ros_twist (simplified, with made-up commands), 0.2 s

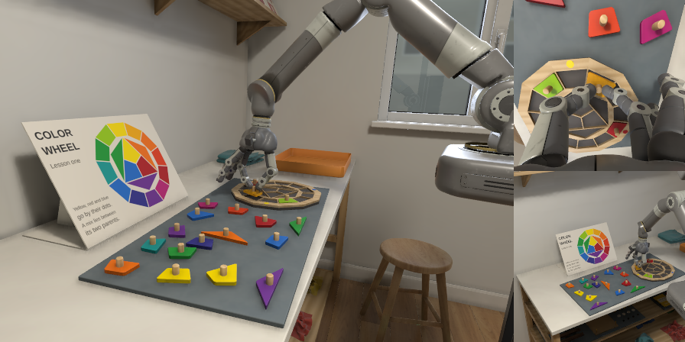R 658 90 70, 3 9 -100, 98 17 5, 8, tips 0 -17 176, 30 105 170, 0 14 179, -30 105 171. Camera 121 934 341, 52 -82 -23, -84 -54 4

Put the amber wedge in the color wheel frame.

twist: {linear: {x: -0.002, y: -0.002, z: -0.030}, angular: {x: 0.01, y: 0.00, z: 0.02}}
gripper: {position: 0.000}
thumb: {thumb_x: 0.000, thumb_y: 0.000, thumb_z: 0.000}
index: {index_x: 0.000, index_y: 0.000, index_z: 0.000}
middle: {middle_x: 0.000, middle_y: 0.000, middle_z: 0.000}
ring: {ring_x: 0.000, ring_y: 0.000, ring_z: 0.000}
